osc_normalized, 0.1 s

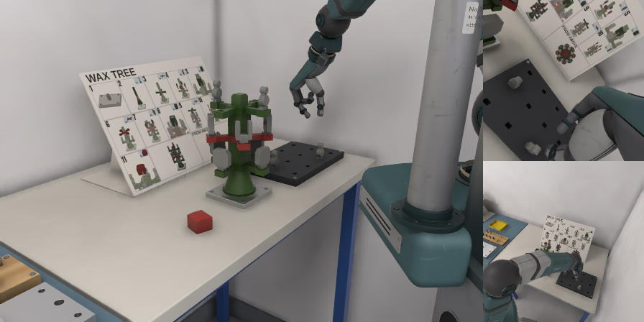R 539 201 952, 1 -35 -94, 62 74 -27, 11, tips 15 29 124, 15 65 126, 6 43 74. Base. Camera -572 439 1220, 94 -5 -34, -5 -100 1

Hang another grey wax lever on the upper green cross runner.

[0.028, -0.038, -0.120, 0.000, 0.000, 0.000, 0.77, 0.000, 0.000, 0.000, 0.000, 0.000, 0.000, 0.000, 0.000, 0.000, 0.000, 0.000, 0.000]
